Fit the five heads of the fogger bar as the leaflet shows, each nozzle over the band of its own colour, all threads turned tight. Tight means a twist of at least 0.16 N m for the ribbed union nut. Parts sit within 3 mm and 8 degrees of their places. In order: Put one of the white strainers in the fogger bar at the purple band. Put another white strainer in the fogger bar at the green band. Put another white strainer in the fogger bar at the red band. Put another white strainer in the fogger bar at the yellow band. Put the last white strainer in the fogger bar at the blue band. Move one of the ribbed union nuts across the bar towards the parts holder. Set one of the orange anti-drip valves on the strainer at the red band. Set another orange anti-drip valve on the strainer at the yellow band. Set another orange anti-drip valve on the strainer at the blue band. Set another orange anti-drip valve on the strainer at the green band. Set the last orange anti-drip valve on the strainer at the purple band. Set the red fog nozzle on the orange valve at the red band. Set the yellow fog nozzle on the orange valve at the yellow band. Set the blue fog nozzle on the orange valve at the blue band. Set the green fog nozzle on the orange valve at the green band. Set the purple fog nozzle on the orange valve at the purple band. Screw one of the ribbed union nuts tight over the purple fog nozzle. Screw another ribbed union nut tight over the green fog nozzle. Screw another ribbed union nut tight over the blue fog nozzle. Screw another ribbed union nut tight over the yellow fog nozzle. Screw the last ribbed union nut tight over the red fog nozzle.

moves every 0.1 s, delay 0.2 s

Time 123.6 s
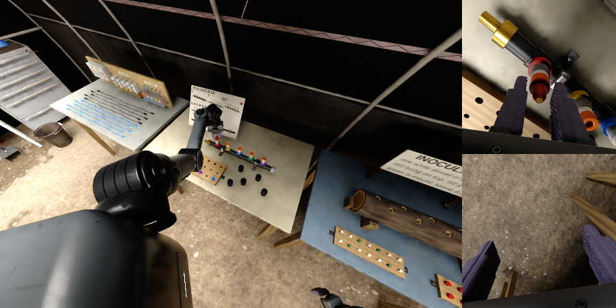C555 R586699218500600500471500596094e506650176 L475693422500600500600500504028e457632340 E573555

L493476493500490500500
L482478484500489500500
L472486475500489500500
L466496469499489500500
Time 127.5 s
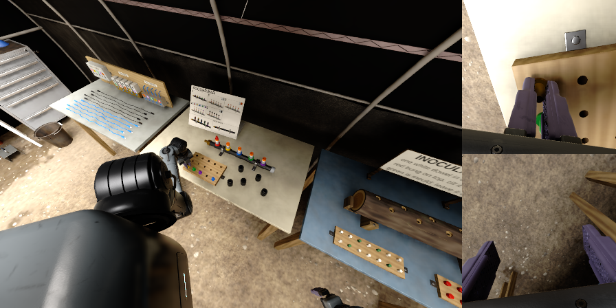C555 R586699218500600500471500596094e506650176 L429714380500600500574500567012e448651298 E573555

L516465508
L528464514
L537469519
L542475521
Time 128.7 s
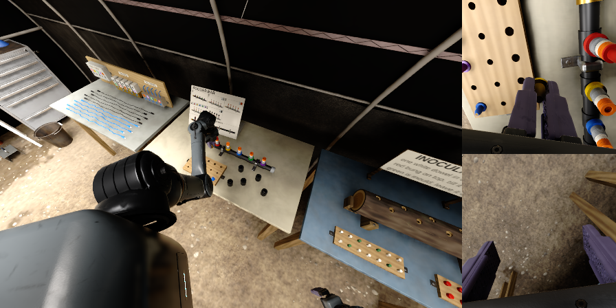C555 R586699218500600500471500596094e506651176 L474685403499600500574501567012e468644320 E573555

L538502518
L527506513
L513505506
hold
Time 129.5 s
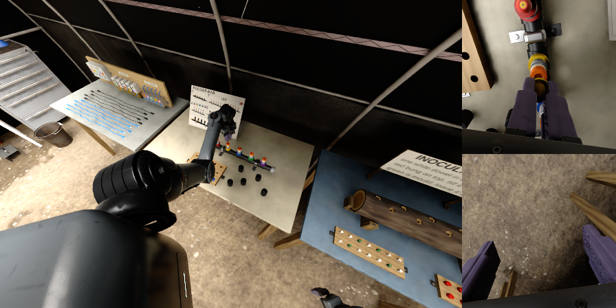C555 R586699218500600500471500596094e506650176 L494686413500600500574500568012e469638330 E573555

L500515499
L500514499
L500510500
L500506500
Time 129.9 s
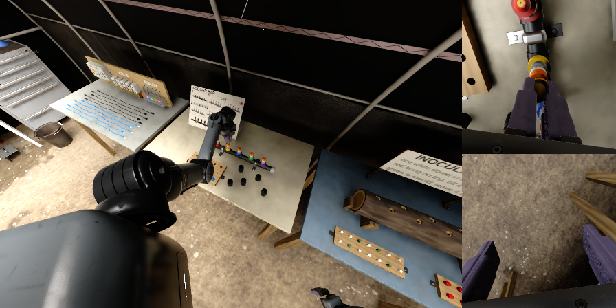C555 R586699218500600500471500596094e506650176 L494691413500600500574500567012e467638330 E573555

L500504500
L500503500
hold
hold
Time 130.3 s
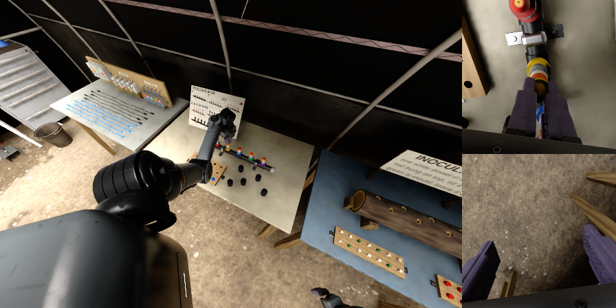C555 R586699218500600500471500596094e506650176 L494692413500600500574500567012e467638330 E573555

L500503499500500500516
hold
hold
hold
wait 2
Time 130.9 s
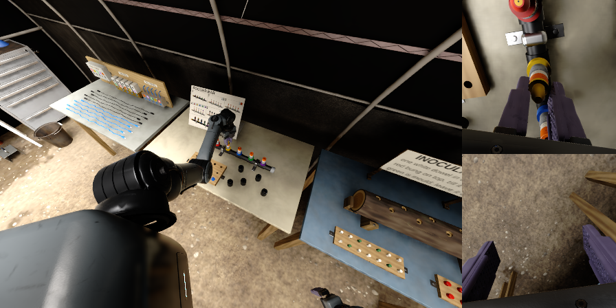C555 R586699218500600500471500596094e506651176 L494693413500600500574500567028e467638330 E573555

L499493500500504500500
L499481499500511500500
L498472494500515500500
L494470484500517500500
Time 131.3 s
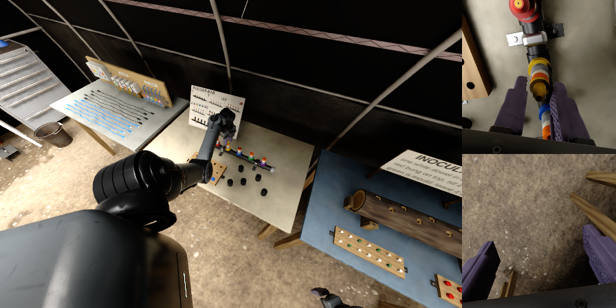C555 R586699218500600500471500596094e506650176 L494689412500600500579500561028e468638330 E573555

L489479471500517500500
L484492460499517500500
L481504455499517501500
L481512456499517501500e504516456
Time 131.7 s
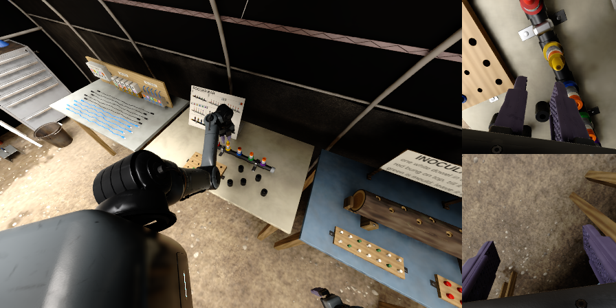C555 R586699218500600500471500596094e506651176 L489680401500600500592499539028e478642319 E573555

L482517457499517500500e498514456
L482520458499517500500e500510458
L483523459500517500500e499507461
L484525461500517500500
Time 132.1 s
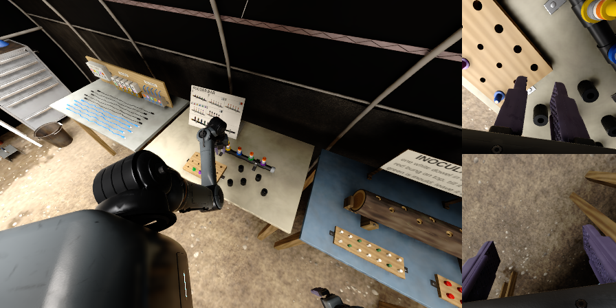C555 R586699218500600500471500596094e506650176 L481686382500600500599500514028e479647300 E573555

L484526462500516500500
L485528464499516500500
L487527469499517501500
L491523478500517500500
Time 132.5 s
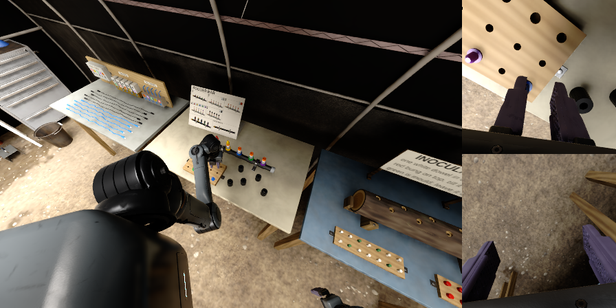C555 R586699218500600500471500596094e506651176 L474698365500600500599500488028e476650283 E573555

L495515488500513500500
L498507496
hold
hold
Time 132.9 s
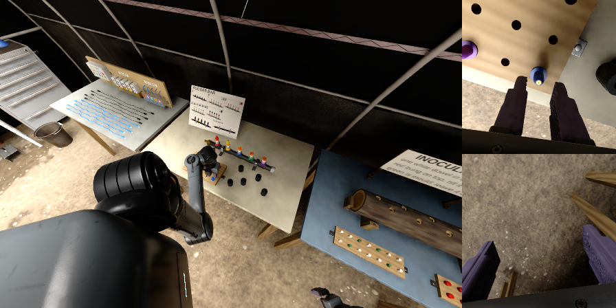C555 R586699218500600500471500596094e506650176 L471705358499600500595501470028e469651278 E573555

hold
L501506500
L501513500
L499515500
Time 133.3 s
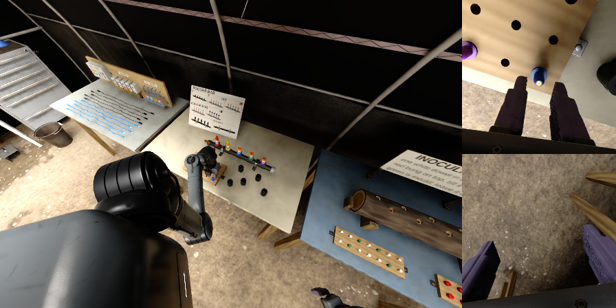C555 R586699218500600500471500596094e506650176 L472706358500600500595500470028e468651278 E573555

L500514501
L501512501
L500509500500500499500
L499505499
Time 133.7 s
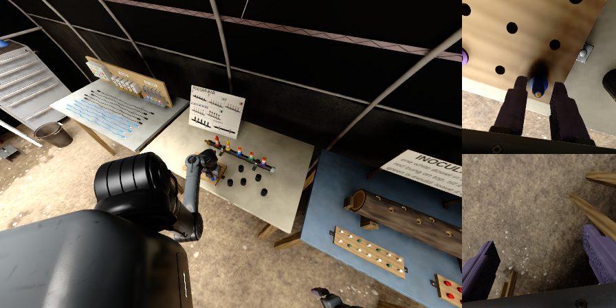C555 R586699218500600500471500596094e506650176 L472712359499600500595501470028e458652280 E573555

hold
L501500500
L501500501500500500472
hold
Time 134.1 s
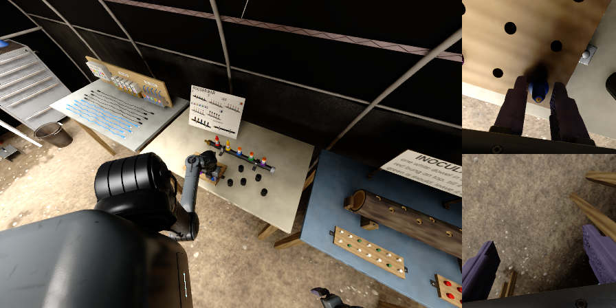C555 R586699218500600500471500596094e506650176 L472714358500600500595500470028e457652280 E573555

hold
hold
hold
hold
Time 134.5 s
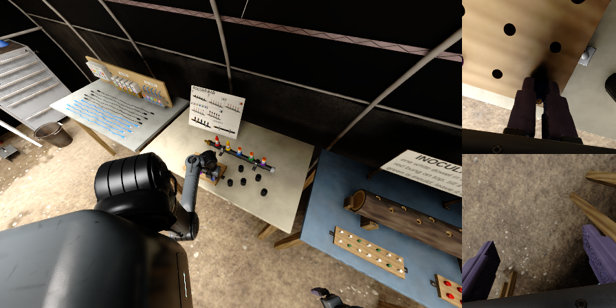C555 R586699218500600500471500596094e506650176 L472714358500600499595500470013e457652280 E573555

L500498500
L501490501
L504481504
L514479513e525498507
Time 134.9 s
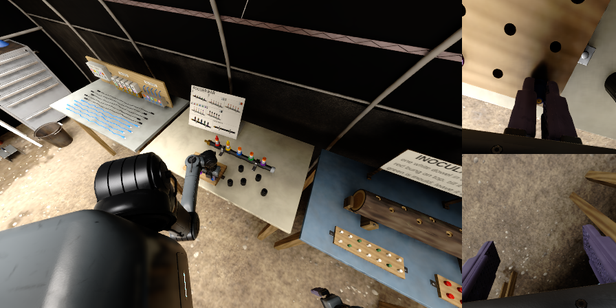C555 R585699218500600500471500596094e506651176 L472712359500600500595500470012e460652280 E573555

L523480524
L528480532
L532480536
L535480537
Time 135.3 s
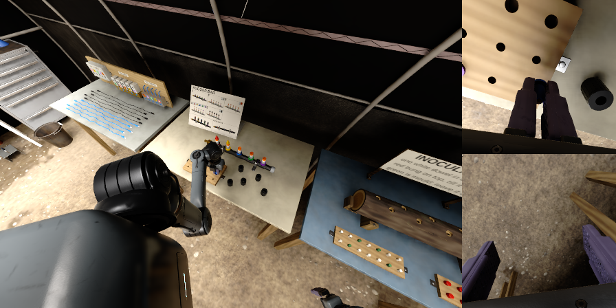C555 R586699218500600500471500596094e506650176 L481703368500600499595500470012e470651288 E573555

L534480537
L534480537
L534481536
L534482536
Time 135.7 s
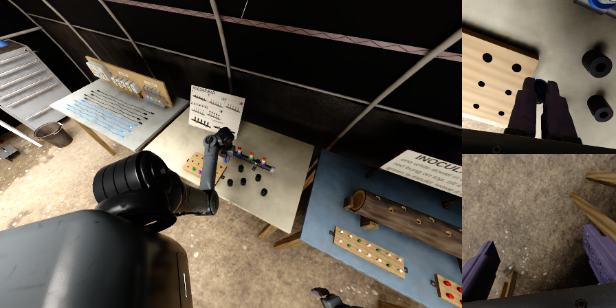C555 R586699218500600500471500596094e506651176 L496694385500600499595500470012e475647305 E573555

L534483536
L528487530
L521491522
L511496511
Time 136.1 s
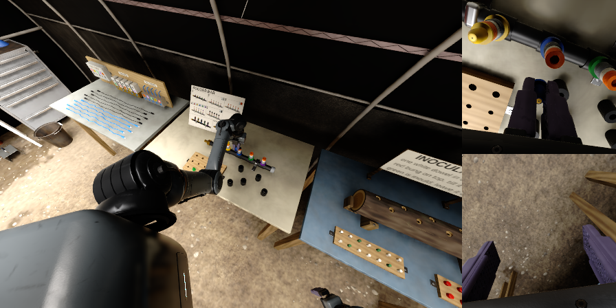C555 R586699219500600500471500596094e506650176 L510687400499600499595500470012e478639323 E573555

hold
hold
hold
L500509500
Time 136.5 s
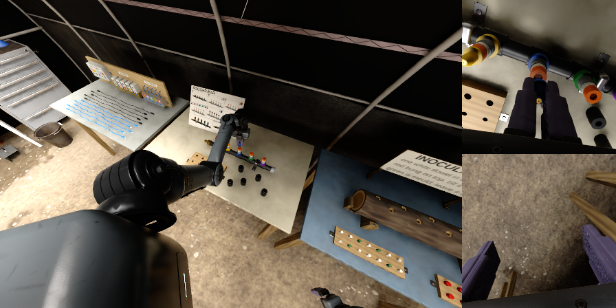C555 R586699218500600500471500596094e506651176 L513686403500600500595500470012e478637327 E573555

L500517501
L499516500
L500510500
L501506500
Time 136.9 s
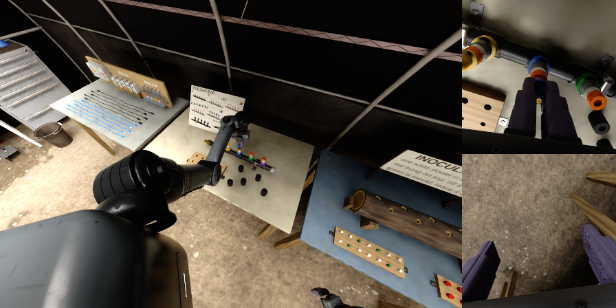C555 R585699218500600500471500596094e506650176 L513691403500600499595500470012e475638328 E573555

L500504500
hold
hold
L500503499501500500516
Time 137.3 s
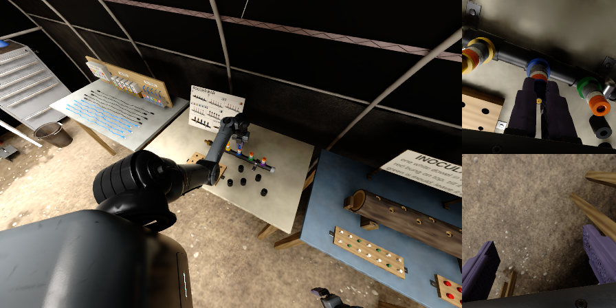C555 R586699218500600500471500596094e506651176 L513692403500600499595500470012e474638328 E573555

hold
hold
hold
hold
hold
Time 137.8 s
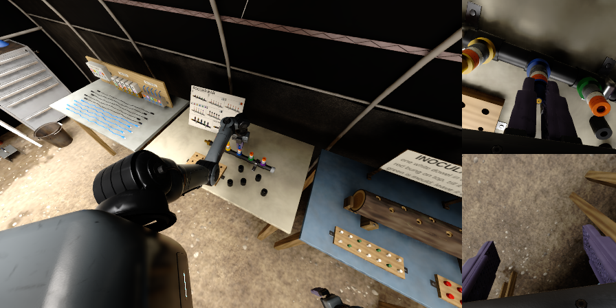C555 R586699218500600500471500596094e506651176 L513692403500600500595500470015e474638328 E573555

L499497501
L498487500500494500500
L495477498500489500500
L483476493500487500500
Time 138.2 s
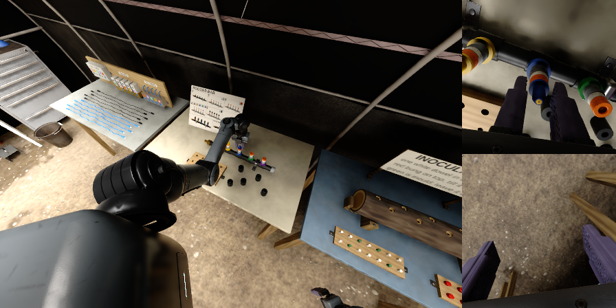C555 R586699218500600500471500596094e506650176 L513692403500600500596500471028e475638327 E573555

L467481487500486500500
L457491483499486500500
L453499482499486501500
L452504482500486501500
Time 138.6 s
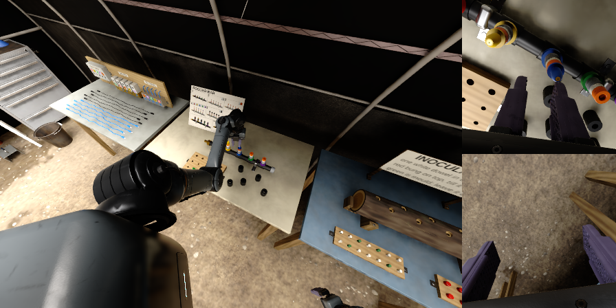C555 R586699218500600500471500596094e506651176 L503682399501600500600499492028e479642317 E573555

L451508482500486501500
L453510482500487500500
L454511483500487500500
L454514483499486501500
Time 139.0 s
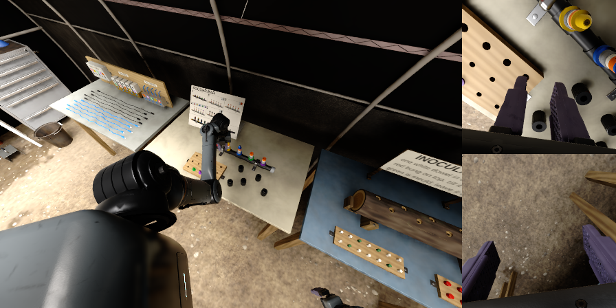C555 R586699218500600500471500596094e506651176 L481685391500600500599500513028e475647307 E573555

L454515483499486501500
L455517483500487500500
L457519483500487500500
L458521484500486501500
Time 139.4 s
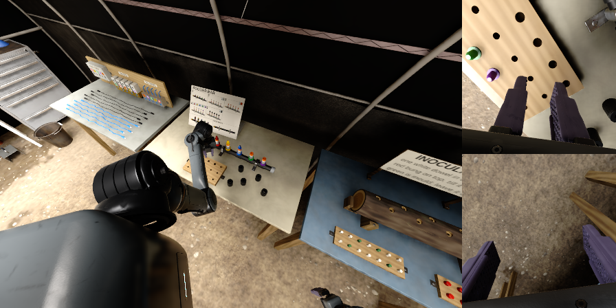C555 R586699218500600500471500596094e506651176 L461691383500600500594500534028e470650299 E573555

L460523485500486501500
L470523489500486500500
L482521493500488500500
L492512497500493500500
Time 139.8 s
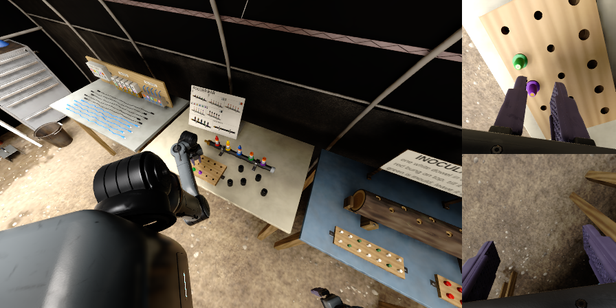C555 R585699218500600500471500596094e506651176 L443701376500600500585500553028e462652293 E573555

hold
hold
L501500500
hold
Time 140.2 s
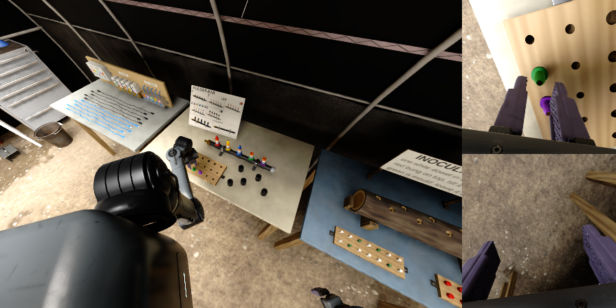C555 R586699218500600500471500596094e506650176 L440705375500600500580500561028e460652292 E573555

L500502500
L500506500500499500500
L500511500
L500517500
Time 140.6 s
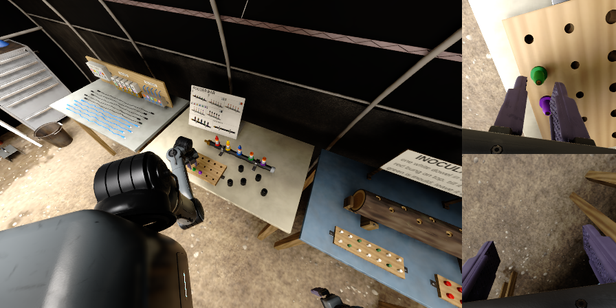C555 R586699218500600500471500596094e506650176 L440706375500600500580500561028e459652291 E573555

L500517500
L499513500
L500508500
hold
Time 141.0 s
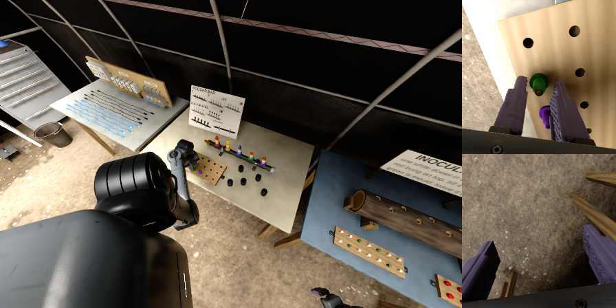C555 R586699218500600500471500596094e506650176 L440712375500600499579500561028e454652290 E573555

hold
L500500500500500500472
hold
hold
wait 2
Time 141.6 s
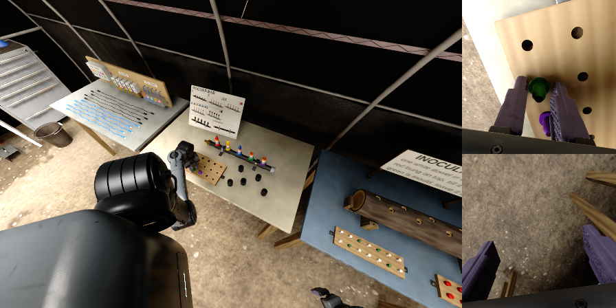C555 R586699218500600500471500596094e506650176 L440714375500600500579500561028e453652290 E573555

hold
L500498500
L501486501
L505474501
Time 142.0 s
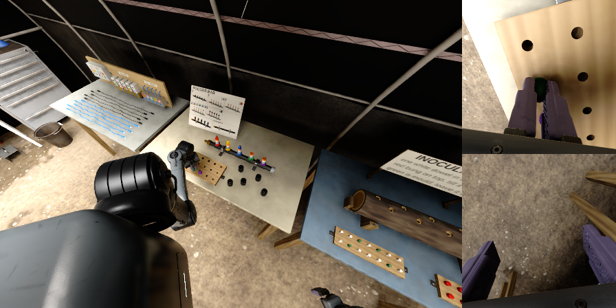C555 R586699218500600500471500596094e506650176 L440714375500600500579500561012e453652290 E573555

L518468504
L530468506
L540472508
L545478509
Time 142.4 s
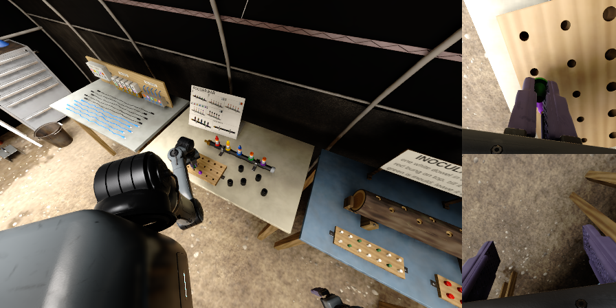C555 R586699218500600500471500596094e506651176 L445702376500600500579500561012e464652292 E573555

L547482509
L548484510
L550487510
L550489509
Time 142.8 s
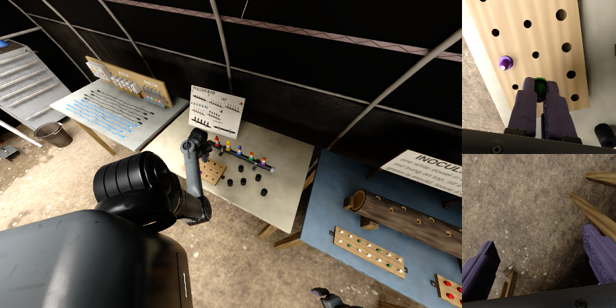C555 R586699218500600500471500596094e506651176 L465693380500600500579500561012e469651295 E573555

L550490509
L550491510
L551492510
L551493510
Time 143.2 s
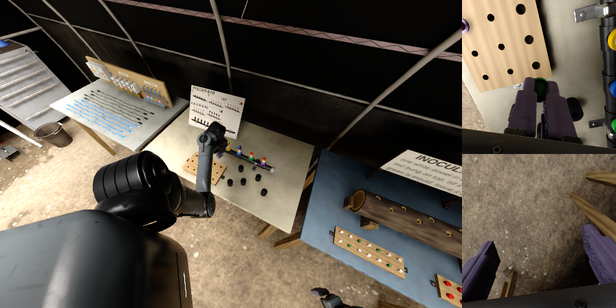C555 R586699218500600500471500596094e506650176 L488688384500600500579501561012e472649302 E573555

L551494510
L551495510
L550497510
L549499509
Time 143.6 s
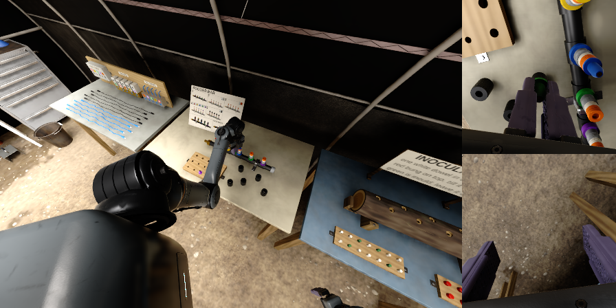C555 R586699218500600500471500596094e506650176 L510685389499600499579501561012e477645312 E573555

L540503508
L528506506
L514505502
hold
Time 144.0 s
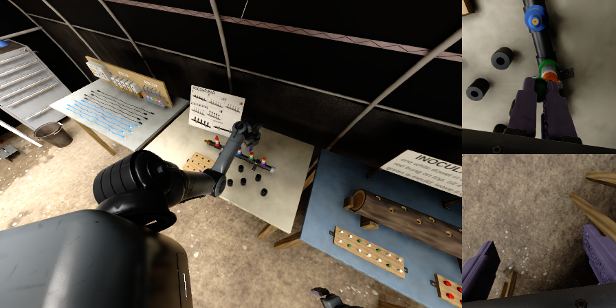C555 R586699218500600500471500596094e506651176 L530685393499600499579501561012e482639321 E573555

hold
hold
L499508500
L499515499
